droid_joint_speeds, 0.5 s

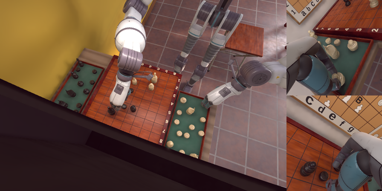R joints 43 28 -35 95 17 -77 31, 757 -194 90, 0 -10 -99, 100 2 0, 20, tips 22 30 153, 23 86 155, 9 54 92. L joints 45 62 -69 125 25 -53 49, 502 185 48, 1 0 -100, -91 40 -1, 2, tips 22 -43 153, 24 -76 155, 9 -55 85. Torso joints 554. Base. Camera 890 30 754, -31 -21 -93, -53 85 -1

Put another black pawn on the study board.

[-0.04, 0.15, 0.13, 0.15, 0.05, -0.15, 0.14, 0.84, 0.000, 0.000, 0.000, 0.000, 0.000, 0.000, 0.000, 0.000, 0.002, 0.14, -0.25, 0.04, 0.15, 0.06, -0.42, 0.04, 1.00, 0.000, 0.000, 0.000, 0.000, 0.000, 0.000, 0.000, 0.000, 0.000, -0.001, 0.000, 0.000, 0.000]
